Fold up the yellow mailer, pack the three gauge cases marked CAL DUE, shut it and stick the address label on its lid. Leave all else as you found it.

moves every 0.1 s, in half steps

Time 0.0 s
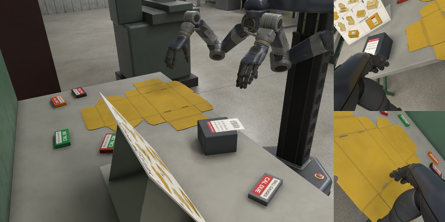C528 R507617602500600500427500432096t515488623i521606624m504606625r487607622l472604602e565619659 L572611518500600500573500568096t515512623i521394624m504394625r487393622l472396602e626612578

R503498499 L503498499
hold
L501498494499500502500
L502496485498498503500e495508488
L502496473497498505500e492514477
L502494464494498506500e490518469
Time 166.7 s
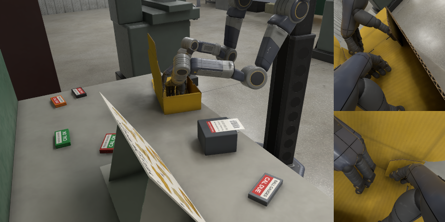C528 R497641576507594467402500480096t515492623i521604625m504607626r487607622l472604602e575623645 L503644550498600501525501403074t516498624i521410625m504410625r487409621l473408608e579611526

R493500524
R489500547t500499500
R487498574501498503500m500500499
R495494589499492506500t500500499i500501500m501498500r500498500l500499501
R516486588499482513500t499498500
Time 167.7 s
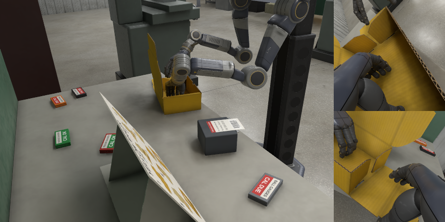C528 R506635611495593465414478455096t515491624i521603625m504602625r487603622l472602604e600624646 L503644550498600501525501403074t515498624i521410625m504410625r487409621l473408608e579611526

R542516543492476526500
R539524536491480527500
R536532530490482529500
R534540525489484531500
R534546522486486531500
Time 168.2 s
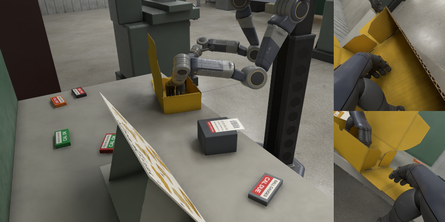C528 R515641620480587455430455444095t515492624i521601625m504602625r487602622l472601604e615620640 L503644550498600501525501403074t515498624i521410625m504410625r487409621l473408608e579611526

R533548519485488530500e515492474
R533548519486488531500
R526540515489490526500
R512520507495494513500
R502506501498498503500
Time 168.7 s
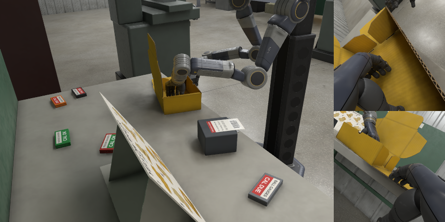C528 R523651625463573442452432445095t515492624i521601625m504602625r487602622l472601604e616619636 L503644550498600501525501403074t515498624i521410625m504410625r487409621l473408608e579612526

hold
hold
hold
hold
R495502497
hold
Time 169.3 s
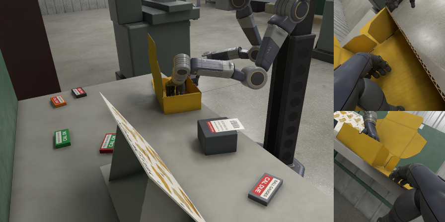C528 R522652625463572441452431446095t515492624i521601625m504602625r487602622l472601604e616619636 L503644550498600501525501403074t515498624i521410625m504410625r487409621l473408608e579612526

hold
R501504498499498502500
R510524506495494513500
R518548513490492522500
R506570510491492520500i500500501
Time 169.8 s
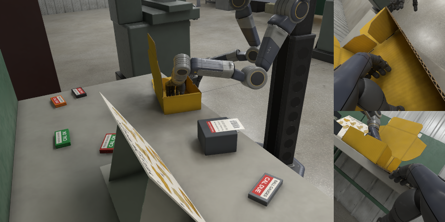C528 R525659627459565436462424448095t515492624i521601625m504602625r487602622l472601604e613620637 L503644550498600501525501403074t515498624i521410625m504410625r487409621l473408608e579612526

R483580502494494515500
R457558494
R442526489
R444494489
R456466493t500501500i500499500m500499500r500499500
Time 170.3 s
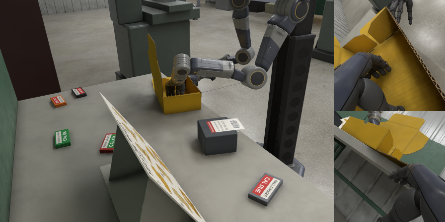C528 R513667625457561434467421449095t515492624i521601626m504602625r487602622l472601604e600623642 L503644550498600501525501403074t515498624i521410625m504410625r487409621l473408608e579612526

R475444499t500504501i500501500
R489432503503498499500t500503500i500500499m500497500r500497500l500498501
R492432502504494498500t500504501i500499500m499499500r500497500
R489436498507490495500t500513502i500493502m499497500r500495500l500496502
R487434495510486494500t500525501i499487502m500494500r500496500
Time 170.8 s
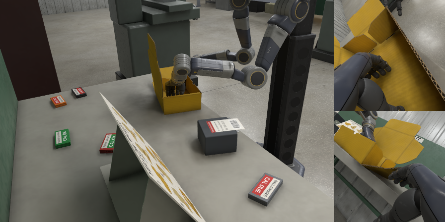C528 R510649625462566435468424443080t515502626i521597627m504597626r488597622l472598606e601623642 L503644550498600501525501403074t515498624i521410625m504410625r487409621l473408608e579612526

R485432489511484493500t501526500i499486502m500493500r500496500l500497501
R482430483514480492500t501523498i500487500m500494500
R479430476516476493500t501515497i500490499m500493500r500495500l500496502
R478436474518476492500t499480499i501505498m500498500l500497501
R479444472521478491500t499480499i500503498m500494499r500492500l501492502
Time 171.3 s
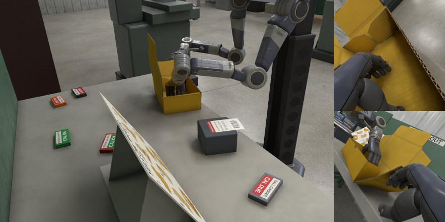C528 R506632621478576439475435428044t516526625i521581627m504587626r488592622l472593608e589624647 L503644550498600501525501403074t515498624i521410625m504410625r487409621l473408608e579612526

R478450471523478492500t499479499i500507498m500500499r500498500l501498501
R476454470527478493500t500494499i500501499m500499499r500498500l500498501
R478460466529478494500m500502500l500501500
R479462460528478495500r500499500l500499500
R481470452520478498500r500499500
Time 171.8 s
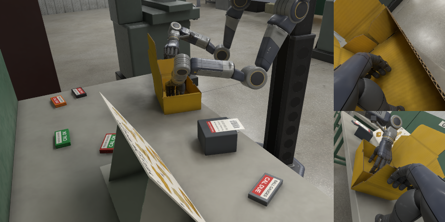C528 R500620612495591459491458410065t515507624i521587625m504585625r488588622l473589609e569621651 L503644550498600501525501403074t516498624i521410625m504410625r487409621l473408608e579612526

R484480447512480500500t500501500i500499500r500499500l500499500
R487488442503482499500r500499500
R489494438496484500500t500502500m500500501r500498500l500499500
R490502437491482499500i500499500
R489510438488482500500r500498500l500498500
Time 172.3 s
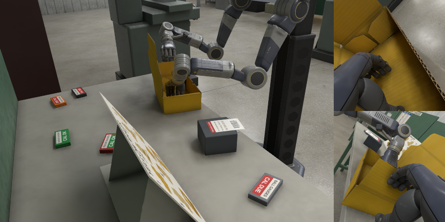C528 R498618596503590457507457410062t515508624i521584625m504585626r488586622l473588609e558617649 L503644550498600501525501403074t516498624i521410625m504410625r487409621l473408608e579612526

R487522442490484501500t500506500i500497500m500498499
R490534446495486501500t500504500i500499500m500496499r500496500l500496500
R497542454501490505500t500506500i500497500m500498499
R499544465506496513500t500513499i500493500m500496500r500495500l500496500
R500538479510500519500t501522497i499488499m500494500l500497500
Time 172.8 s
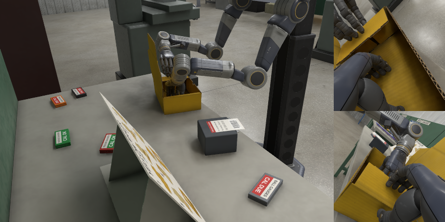C528 R496626585504590456517456412049t515516624i521578625m504582625r488581622l473583609e556616646 L503644550498600501525501403074t516498624i521410625m504410625r487409621l473408608e579612526

R500532488512502523500t501523495i499487498m500492499r500495500l500495500
R498526492513502526500t501515497i500490499r500493500l500493500
R497528489512502528500t499505500i500496500m500499500l500495500
R495532488511504529500t499498501i500499500m500503501
R494534490511506529500t499496501i500501500
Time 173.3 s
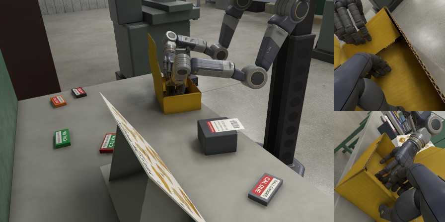C528 R495633585477591466524472407036t516523623i521572625m504576625r488573622l472576609e563619646 L503644550498600501525501403074t515499624i521410625m504410625r487409621l473408608e579612526

R494524494509506528500t500499500i500503500
R497516498509506528500t500505500i500498500m500497500r500496500l500496500
R497516501507506527500i500496500
R495516501507506527500t500504500i500495500
R494518503506506526500t501505499i500494500m500498500r500498500l500498500
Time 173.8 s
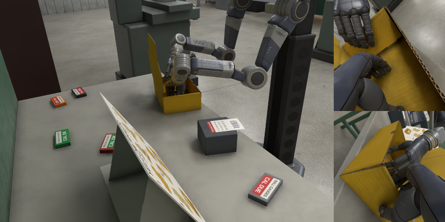C528 R493636585452584474525485405034t516525624i521573625m504574625r488569622l472572609e573622647 L503644550498600501525501403074t515498624i521409625m504410625r487409621l473408608e579612526

R494516503505506528500t501506499i500494500m500498500l500498500
R494516503503506527500t501507499i500493500m500497500r500498500l500498500
R494514503503506523500t500507499i500493499m500497500r500498500l500498500
R495510504504504514500t500508499i500492499m500496500r500497500l500497500
Rt501508498i500492498m500496499l500497500
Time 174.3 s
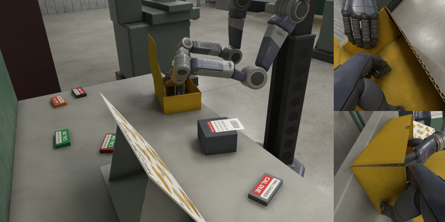C528 R492638586436574478524491403023t516531623i521568625m504569625r488566622l472568609e583624648 L503644550498600501525501403074t515498624i521409625m504410625r487409621l473408608e579612526

Rt501509498i500492499m500496500r500497500l500497500
Rt501510497i500491498m500497499l500497500
Rt501511497i499490498m500497500r500498500
Rt502513496i499489497m500497499r500498500
R496498502t502514495i499488497l500499500
R495492504t502516495i500487497m500497499
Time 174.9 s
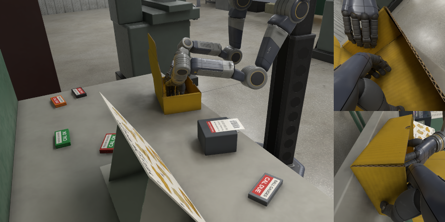C528 R492638586436574478524492403020t516532623i521567625m504566624r488563622l472565609e583624648 L503644550498600501525501403074t515498624i521409625m504410625r487409621l473408608e579612526

R494490503t502516495
R496490502t501517494i500486496m500497499r500499500l500499500
R497490501t501519493i499484495m500496499r500498500l500498500
Rt500519493i499483495m500495499
Rt500521492i498482495
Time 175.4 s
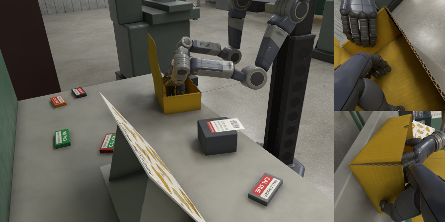C528 R492637586437574478524492403017t518533623i522567626m504564624r488562622l472562609e582624647 L503644550498600501525501403074t516498624i521409625m504410625r487409621l473408608e579612526

Rt500522492i498482495m500495499r500496499l501499500
Rt500524490i498481494m500494498
Rt500525490i499480494m500493498l500498500
Rt500527488i499479493r500496499
hold
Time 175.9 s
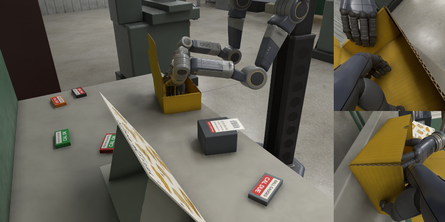C528 R492637586437574478524492403016t518534623i521566626m504563625r487560622l472560609e582624647 L503644550498600501525501403074t516498624i521409625m504410625r487409621l473408608e579612526

R496490502493502500500t501530486i499478492m500492497l500499500
R497484505482502499500
R497482505479502497500i499478492r501495498
R496484502485502498500
R499486502t500530486i499484494m501494498r501494498l501497499
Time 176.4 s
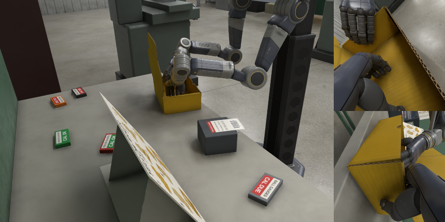C528 R491636587438573470524481405009t518535623i520558624m504560624r488560622l472562609e583624648 L502643550498600502525502403074t516498624i521410625m504410625r487409621l473408608e579612526

R500488500496500500500t500530486i500486495
Rt500530486
R500490500497502501500i500488496m500496499
hold
Rt499530486
Rt499529486i498489495
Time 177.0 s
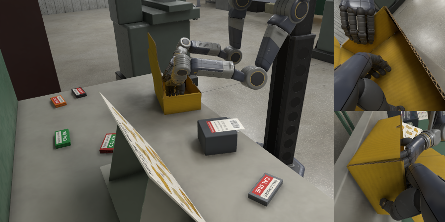C528 R491636587438572469524480405007t519536623i522556625m504559624r488560622l473563609e583624648 L502643550498600502525503403074t516498624i521410625m504410625r487409621l473408608e579612526

Rt498528487i498490496
Rt498526488i499491496m500497499
Ri499492497
R500492500494502499500t498529486i499490496
R499490502489502498500t498530485i499489495m500496498r500494498
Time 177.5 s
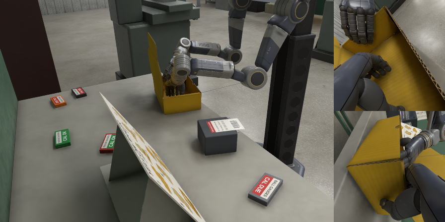C528 R491636587439572468524478405007t518536623i521556625m504559624r488560622l473563609e583624648 L502643550498600503525503403074t516498624i521410625m504410625r487409621l473408608e579612526

R501490503489502498500t499532484i499487495m500494498
Rt499532485
R500490500496502500500i500489496m500495498r500493497
hold
R500496500499500502500t499532484
R500506500503498502500i499490496l499494499
